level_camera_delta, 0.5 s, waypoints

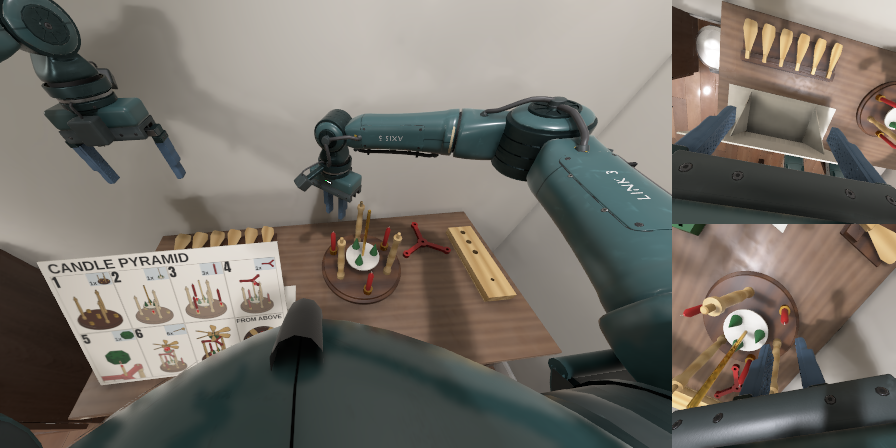R -1 402 408, 1 100 0, -81 1 59, 28. L -356 246 350, 0 100 -1, 99 0 12, 110. Base. Head -7 48. Camera 605, 0 74 67, 100 0 0

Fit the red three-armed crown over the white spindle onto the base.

R603485555500552500504 L500500500
